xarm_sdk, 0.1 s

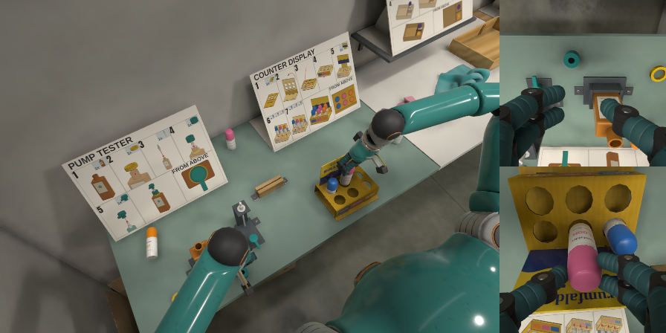R 439 -162 147, 22 4 -97, 1 100 4, 24, tips 0 -21 145, 12 20 146, -12 21 146. L 349 293 188, 20 0 -98, 4 100 0, 32, tips 0 25 146, 12 -24 146, -12 -25 147. Base. Camera 99 324 945, 52 -23 -82, -50 -86 -7
right.set_servo_cartesian([439.2, -162.4, 147.3, 177.5, 12.9, 179.0])
right.set_gripper_position(163)
right.move_thumb(0.0, -20.8, 144.8)
right.move_index(11.5, 20.2, 146.4)
right.move_middle(-11.5, 20.8, 146.2)
left.set_servo_cartesian([349.5, 293.3, 188.5, 179.7, 11.3, 177.8])
left.set_gripper_position(218)
left.move_thumb(0.0, 25.0, 145.7)
left.move_index(11.5, -24.1, 146.4)
left.move_middle(-11.5, -24.8, 147.1)
base.move(0.0, 0.0, 0.0)

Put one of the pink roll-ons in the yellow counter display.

right.set_servo_cartesian([439.0, -162.3, 127.6, 177.5, 12.9, 179.0])
right.set_gripper_position(65)
right.move_thumb(0.0, -5.9, 139.6)
right.move_index(11.5, 8.9, 142.6)
right.move_middle(-11.5, 9.4, 142.4)
left.set_servo_cartesian([349.7, 293.1, 188.4, 179.7, 11.3, 177.8])
left.set_gripper_position(219)
left.move_thumb(0.0, 24.3, 145.6)
left.move_index(11.5, -24.1, 146.5)
left.move_middle(-11.5, -24.5, 147.1)
base.move(-0.1, 0.1, 0.0)
